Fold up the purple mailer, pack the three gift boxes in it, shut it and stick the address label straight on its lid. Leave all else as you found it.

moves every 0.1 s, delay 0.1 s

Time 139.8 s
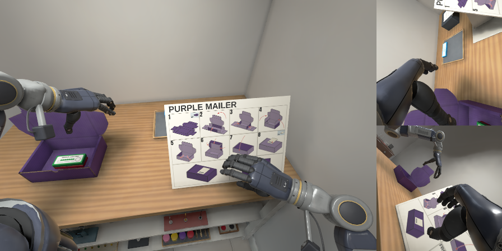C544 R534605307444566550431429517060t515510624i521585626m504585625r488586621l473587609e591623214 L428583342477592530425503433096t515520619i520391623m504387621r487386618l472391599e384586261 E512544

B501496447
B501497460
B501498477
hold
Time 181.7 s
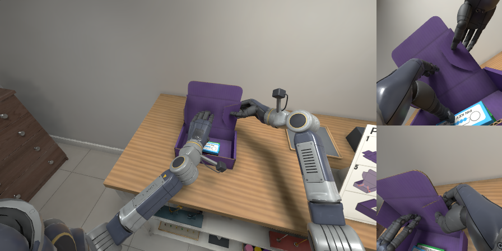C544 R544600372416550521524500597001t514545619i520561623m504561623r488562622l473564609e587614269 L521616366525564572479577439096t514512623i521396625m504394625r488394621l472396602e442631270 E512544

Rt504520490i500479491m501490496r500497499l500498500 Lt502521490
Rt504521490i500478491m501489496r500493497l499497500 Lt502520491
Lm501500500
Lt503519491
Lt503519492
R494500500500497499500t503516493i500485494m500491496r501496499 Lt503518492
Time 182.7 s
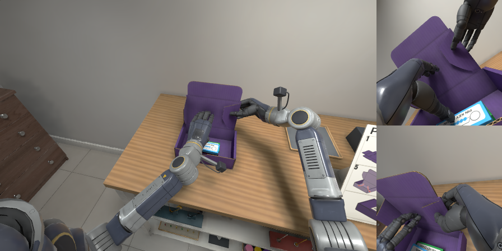C544 R545600372415551514516500599002t514544621i521561625m504560624r488560621l472560609e588612271 L521616366525564572478577439096t514511623i521396625m504395625r488394621l472396602e442631270 E512544

R507499495499487493500t500498500i500502500m500503500r500504500l500503500e512483510 Lt504517493
R516498494500491489500t500501499i500498499m500500499r500501500l500501500e515482507
R524497495500497484500t500500499i500497499m500499499r500501500l500502500 L500511502m499499500
R526496495499503481500t500488501i500505499m500507500r500509500l499512500 Lm498499500
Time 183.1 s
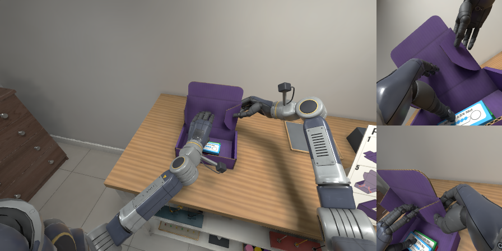C544 R548599370420560500500500600010t514540621i520567626m504565625r487563621l472562609e593606275 L522616365525564572478577440096t516511624i521396625m505396626r488394621l472396602e443631269 E512544

R522496496498507479500t500475503i500517499m500517500r500518500l499517501 Lt502517493
R517495497499509480500t500484503i500510500m500509501r501509500l500510500
R514496498499508483500t501483502i500511500m500511500r501511500l501511499 Lm499499499
R511492503500506486500t501494501i500501501m500502501r500502500l501504499 L500510504503499499500t503519492i500498499m500496499r499499500l500499500
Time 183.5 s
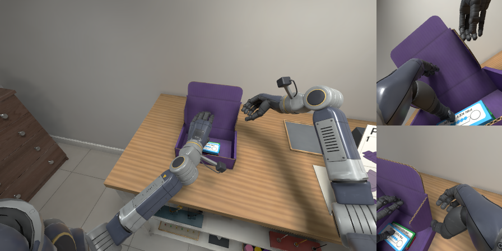C544 R559598369441581505508500600039t514523623i520578625m504576625r487576622l471576610e599600276 L522616366525565572478576439096t515510624i521396625m504396626r488394621l472396602e443631270 E512544

R507482513502504489500t501495500i501499500 L499509506507498497500m500497499
R503476519503503491500t500503500i501495500m500496500r500496500l500496500 L498508507509497496500t503520492i500497499m501495499r500497499l500498499
R503474522503502491500t500503500i500495500m500495500 L498509508510498497500
R500475522503502490500t500505500i500495500m500495500r500495500l500495500e498471518 L499511508508499498500m501499500
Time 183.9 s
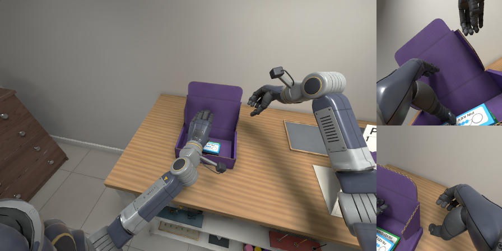C544 R563592374457590510515496599046t515517624i521578625m504578625r487578622l472580609e600592281 L521615367526559577481581444096t516516622i521397625m503392625r487393621l472396603e444631268 E512544

R494477520502502491500t500504500i500495500m500495500r500495500l500495500e495471518 L500513507505499498500t500512494i500498499
R486479518500503491500i500495500m500495500r500495500l500495500e489473519 Lt499511495m500501500
R477482515498503492500t500503500i500495500m500495500r500495500l500495500e483473521 Lt499509496
R470484513497503492500t500510500i500495500m500495500r500495500l500495500e479472521 Lt500508496
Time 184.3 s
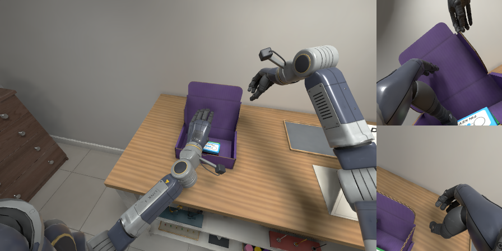C544 R561581382470594514518491598034t515522624i521571625m504571625r487571622l472573609e597579290 L521613367527554580483584449096t516520620i521395624m504391625r488391620l472394601e445632266 E512544

R466486512496503492500i500495500m500495500r500495500l500495500 Lt500507497
R466489511496503494500t500510500i500495500m499495500r500495500l500495500 Lt499508496
R469492508497502496500t500503500i500495500m499495500r500495500l500495500 Lt499510495
R472495505498501497500t500503500i500495500m500495500r500495500l500495500 L499510506
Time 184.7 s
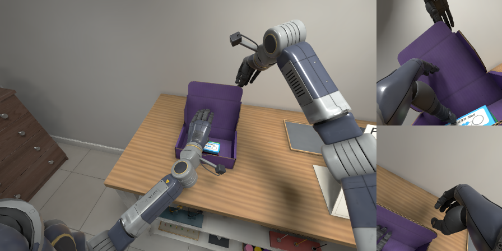C544 R548575386481598510521494598019t515532624i521565625m504565625r487565622l472567609e586567298 L522614367527554579483584448096t516513623i521396625m504392624r488391620l472394601e445632266 E512544

R473498502t500503500i500495500m500495500r500495500l500495500 Lt499515493
R473499501499500500500i500495500m500495500r500494500l500495500 Lt498517492
R473499501t500504500i500495500m500495500r500494500l500495500 Lt498516493
R474500500499500500500t500504500i500494500m500494500r500494500l500495500 Lt498514494
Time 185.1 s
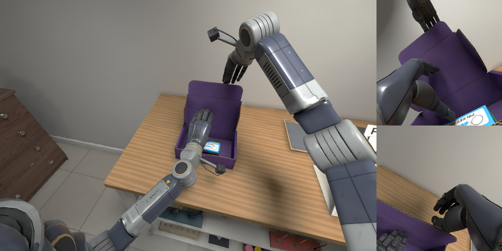C544 R535573387484598507522496597009t515535624i521559626m504559626r487559622l472561609e577563301 L522615368527553580484585449096t516510624i521396625m504392624r488391620l472394601e445632265 E512544

R476500500498500500500t500504500i500494500m500494500r500494500l500495500e485492503 Lt499512494
R483500500t500504500i500494500m500494500l500495500 Lt499510495
Rt500504500 Lt499508495
R499501500t500503499i500496499m500498499 Lm499500500
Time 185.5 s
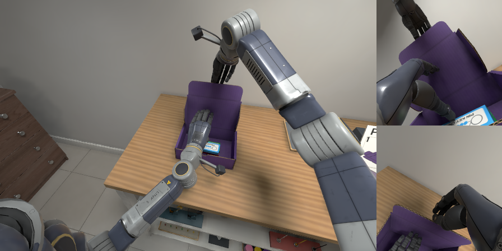C544 R526573387484599505522498598000t515540624i521553626m504552626r487552622l472555609e570561303 L522615368527553581484585450096t516509624i521396625m504392624r488391620l472394601e445632265 E512544

Rt500508498i499494498m500498499
Rt500504499i499496499
Rt500504499
Rt500502499i500497499m500499500
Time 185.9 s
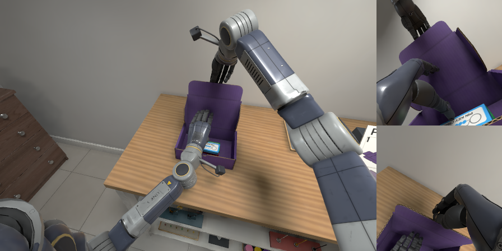C544 R525574387484599505522498598000t515542624i521552626m504550625r487551622l472553609e570561303 L521616368527552581484585450096t516508623i521396625m504391624r488391620l472394601e445632264 E512544

hold
Lm499501501
hold
Rt501504499
hold
hold
Rt500503499
Ri500499499 Lt498510496
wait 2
Rt500503499 Lm500501500
Rt500503499
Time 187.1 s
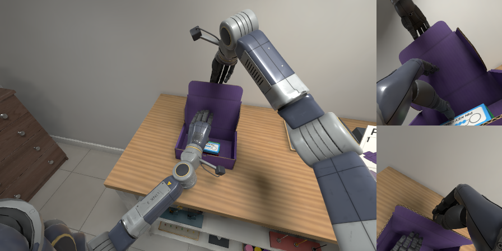C544 R525574387484599505522498598000t514540624i521549625m504549625r487551622l472553609e570561303 L521616368527552581484585450096t516508623i521396625m504392625r488391620l472394601e445632264 E512544

hold
Ri500501500 Lm501500500
hold
Rt500503499
Lm500499500
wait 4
Lt499510496
hold
Lm500498500
Ri501501500
hold
Rt500502499
Ri500502500m500501500 Lm500498499
hold
Rt500503499i500501500m500500499
hold
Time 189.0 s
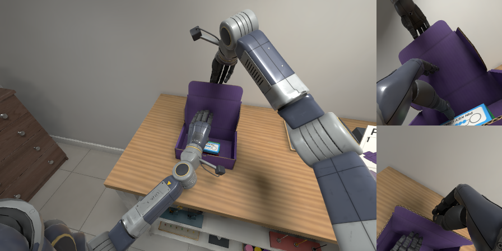C544 R525574387484599505522498598000t514540624i521549625m504550625r487551622l472553609e570561303 L521616368527553581484585450096t516507623i521395624m504392624r488391620l472394601e445632264 E512544

Rt500504499 Lm500498500
Rt500504498i500501500
hold
L500504501t499510497i500499500m500500501r500502501l500501501
L500499501502500500500
L499494501504500499500t499511496i500498499m500499500r500500501l501500500
L498490500502499500500t499510496m500498500l500499499
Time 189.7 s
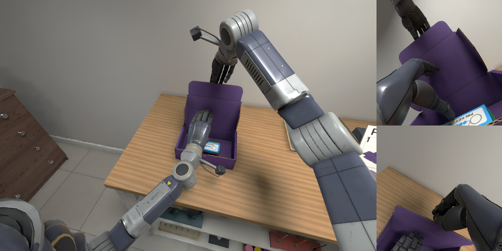C544 R525574387484599505522498598000t514540623i521549625m504550624r487551622l472553609e570561302 L521615368527551581484586451096t516510623i521394624m504393625r488393621l472395602e445632264 E512544

L498488496498499501500t499506497i500498499m500496499r500498499l500498499
L499491494494500502500t499504498i500496498m500494498r500497498l500496497
L501498494492501503500t500500501i500498499m500498498r500498498l499496497
L501505497493501503500t500502500i500496498m500498498r500496498l500496497
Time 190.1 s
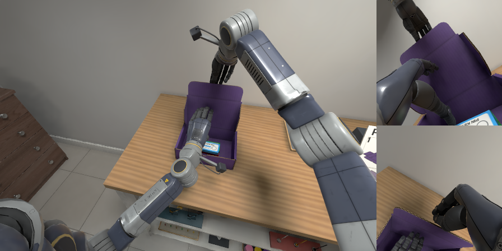C544 R525574386484599505522498598000t514540623i521549625m504550624r487551622l472553609e570561302 L521612366526556579483583446096t515518619i521391623m504388624r488390620l472394601e445632265 E512544

L501510499495500502500
L500512500t500501499r500498499
L500511499l499496497
L500511500t500503499
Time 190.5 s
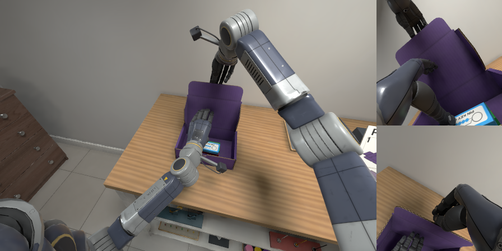C544 R525574386484599505522498598000t514540623i521549625m504550624r487551622l472553609e570561302 L521615366524561575481579442096t515515621i521388621m504388622r488387618l473393600e445631267 E512544

hold
Lt501509497
Lt501511496
R500500499 Lt502512495
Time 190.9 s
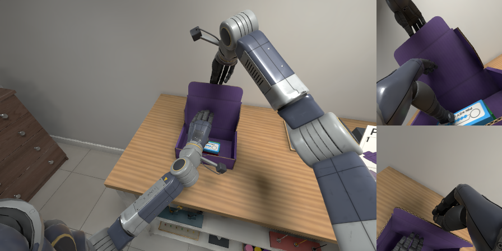C544 R525574387484599505522498598000t514540623i521549625m504550624r487551622l472553609e570561303 L521616366524562574480578441096t514511622i521388621m504388622r488387618l472392600e445631267 E512544

R500500494 Lt502513495
R499500489501501500500 Lt502514494l499497498
R497499484503501500500 Lt502515494
R495499479505500499500 Lt502516494
